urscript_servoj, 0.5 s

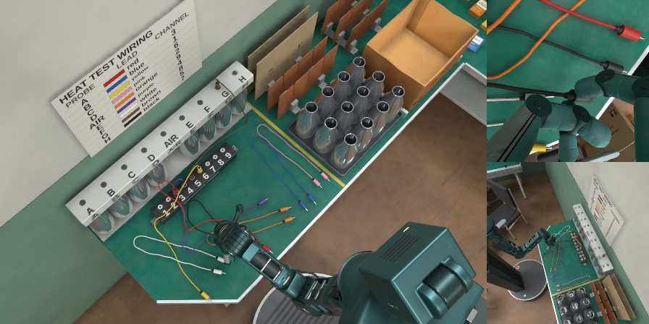R joints -8 4 118 -13 -95 -168, 401 17 55, -19 -5 -98, -97 17 18, 24, tips 0 30 106, 14 8 138, -12 7 135. Torso joints 646. Base. Camera 190 252 1505, 24 -30 -92, -77 -64 1
servoj([-0.1389, 0.0720, 2.0673, -0.2184, -1.6552, -2.9396])
rq_move(214)
set_thumb([0.000, 0.030, 0.106])
set_index([0.014, 0.008, 0.138])
set_middle([-0.012, 0.007, 0.135])
set_torso([0.646])
set_base([0.000, 0.000, 0.0000])

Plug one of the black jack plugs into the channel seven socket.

servoj([-0.1879, -0.0028, 2.0587, -0.4367, -1.2688, -2.8296])
rq_move(241)
set_thumb([0.000, 0.029, 0.106])
set_index([0.002, 0.001, 0.129])
set_middle([-0.005, 0.003, 0.130])
set_base([0.000, 0.000, 0.0003])
